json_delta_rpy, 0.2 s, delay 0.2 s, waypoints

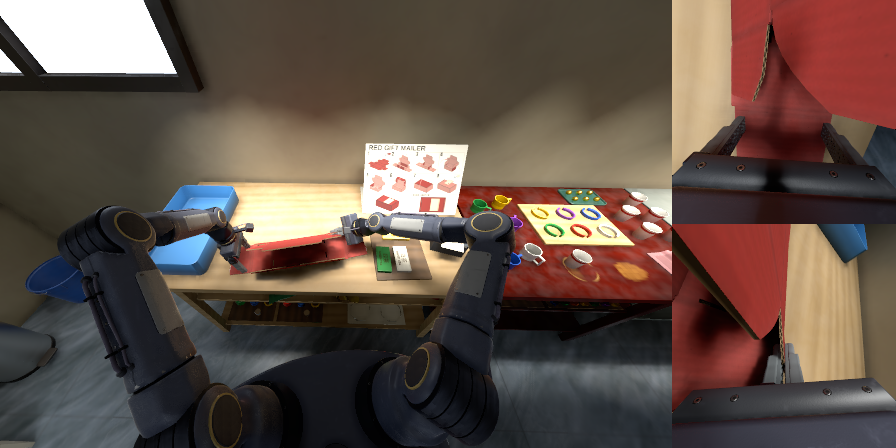R 617 -91 37, 44 65 -62, 73 14 67, 3. L 564 260 16, 0 -17 -99, -100 0 0, 100. Base. Head -9 49. Camera 48 -14 742, 65 -10 -75, -15 -99 0

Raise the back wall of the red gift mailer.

{"right": {"position": {"x": 10.5, "y": 2.5, "z": 2.0}, "rotation": {"roll": 2.2, "pitch": 23.0, "yaw": -3.6}, "grip": 0.00}, "left": {"position": {"x": -2.1, "y": -1.7, "z": -14.0}, "rotation": {"roll": -0.6, "pitch": -0.1, "yaw": -0.4}}, "base": {"forward": 0.0, "left": -0.2, "turn_left": 0.0}}
